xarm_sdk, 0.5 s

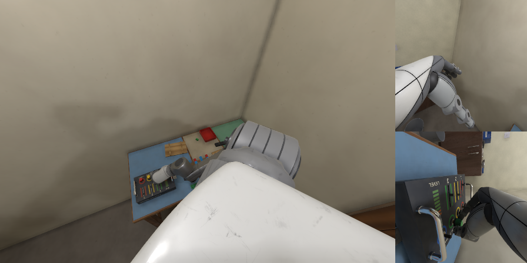R 488 -224 66, 71 -18 -68, 25 97 0, 8, tips 16 33 134, 17 66 136, 7 48 67, -11 47 60. L 281 418 756, 50 -55 -67, -80 -60 -11, 104, tips 9 10 133, 25 -112 135, 7 -113 135, -11 -113 131. Base. Head -58 47. Camera 95 -66 823, 36 -57 -74, -84 -54 0
right.set_servo_cartesian([488.2, -224.1, 65.6, 179.9, 47.3, 165.4])
right.set_gripper_position(63)
right.move_thumb(15.8, 33.4, 133.9)
right.move_index(16.7, 66.2, 135.6)
right.move_middle(7.1, 48.4, 67.2)
right.move_ring(-11.1, 47.0, 60.3)
left.set_servo_cartesian([281.1, 418.0, 756.2, -170.8, -47.3, -60.0])
left.set_gripper_position(850)
left.move_thumb(8.8, 9.9, 133.1)
left.move_index(24.9, -112.5, 134.8)
left.move_middle(6.5, -112.5, 135.3)
left.move_ring(-11.3, -113.1, 131.3)
base.move(0.0, 0.0, 0.0)
head.move(-57.5, 47.4)

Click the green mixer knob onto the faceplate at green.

right.set_servo_cartesian([487.6, -224.4, 85.3, 179.9, 47.3, 165.4])
right.set_gripper_position(138)
right.move_thumb(14.8, 28.4, 133.9)
right.move_index(15.7, 74.1, 135.3)
right.move_middle(7.1, 47.4, 75.7)
right.move_ring(-11.1, 43.7, 67.7)
left.set_servo_cartesian([280.7, 417.9, 756.3, -170.8, -47.4, -60.0])
